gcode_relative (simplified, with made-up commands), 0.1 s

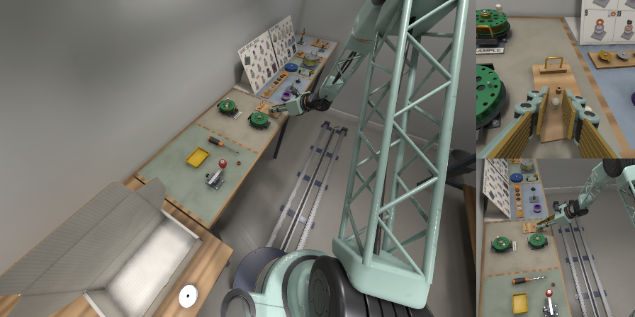R 949 97 40, 52 58 -63, 74 -67 0, 25. Base. Camera 52 219 725, 57 7 -82, 12 -99 0

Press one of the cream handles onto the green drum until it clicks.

G91 G1 X0.0 Y0.0 Z0.0 A0.0 B0.0 C0.0 S2.1
